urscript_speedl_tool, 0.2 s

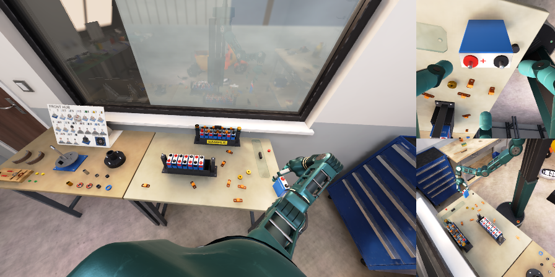R 385 660 342, -35 94 -4, -35 -17 -92, 93, tips 0 -55 152, 48 27 152, -47 27 152. Base. Head 34 46. Camera 1651, 0 72 70, 100 0 0

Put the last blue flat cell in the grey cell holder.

speedl(in_tool([0.022, -0.013, 0.068, 0.00, 0.00, 0.00]), a=5)
rq_move(94)
set_thumb([0.000, 0.000, 0.000])
set_index([0.000, 0.000, 0.000])
set_middle([0.000, 0.000, 0.000])
set_base([0.000, 0.000, 0.00])
set_head([0.00, 0.00])
